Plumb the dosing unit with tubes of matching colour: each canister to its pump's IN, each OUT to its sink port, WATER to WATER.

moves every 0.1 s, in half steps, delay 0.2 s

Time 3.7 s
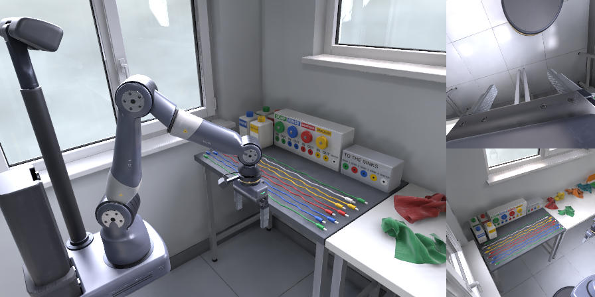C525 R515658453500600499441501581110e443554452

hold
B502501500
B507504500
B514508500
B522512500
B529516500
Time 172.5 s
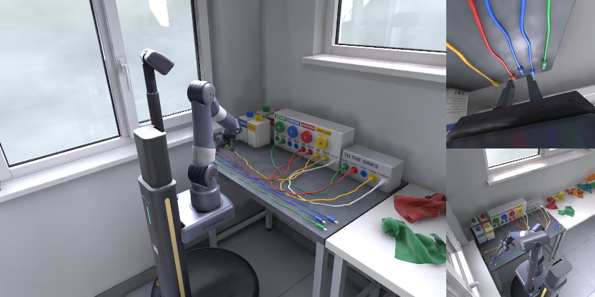C525 R484691659461574554419500442028e474587577

R472536531
R481530522
R490526513
R497520505
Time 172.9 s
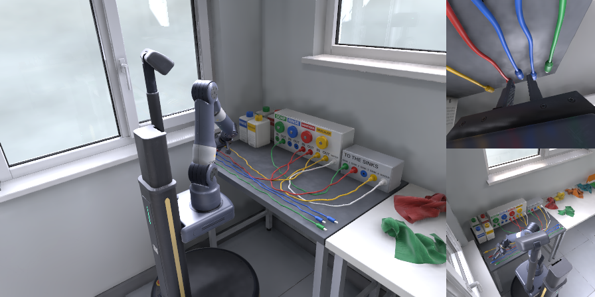C525 R479699666461575554419500441028e477589586

R500516500
R500510500
hold
hold
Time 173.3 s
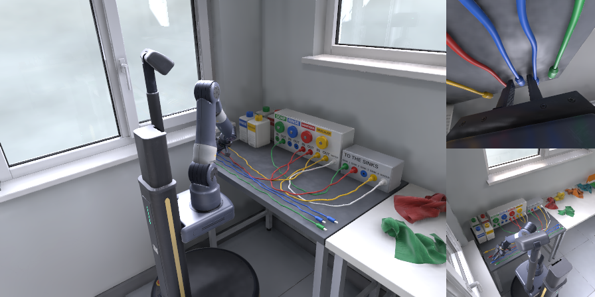C525 R478703667461575554419500441028e479590591

R500502500500500500472
hold
R502502501
hold
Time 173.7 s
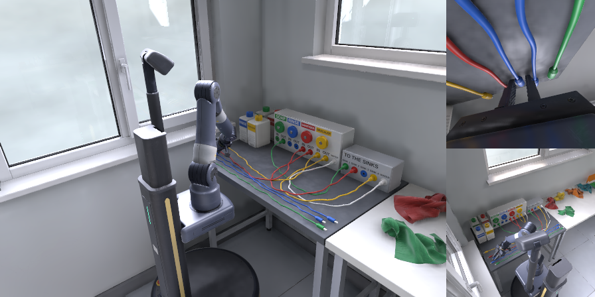C525 R477703667460574554419500441018e479590592

R502500501
R500490500
R501476498
R503454499500504500500
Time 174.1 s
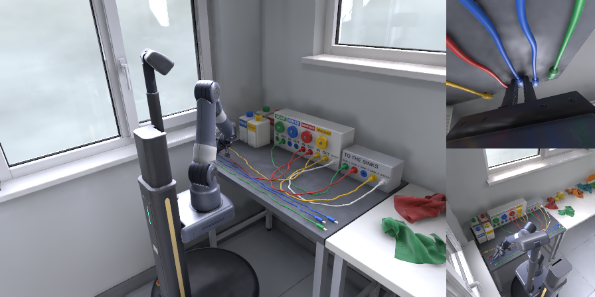C525 R478703667461574554419500441014e479590592

R507438503502510501500
R513430506502524501500
R523426508499538502500
R536426508499548502500
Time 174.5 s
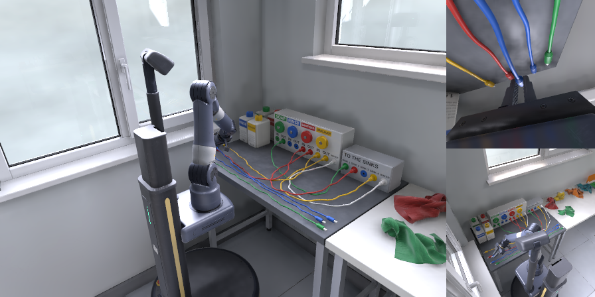C525 R479693668464574556416500446014e475588584

R550430506500552500500
R564436499500554500500
R576442493499554502500
R588452486499554502500
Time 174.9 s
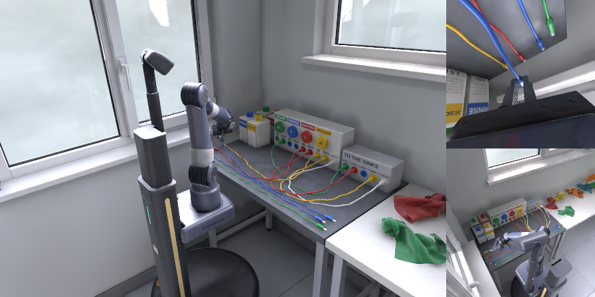C525 R488677670486574566402500479014e468587568

R597460481500554500500
R604466476500554500500
R613474471500554500500
R616482468498552499500
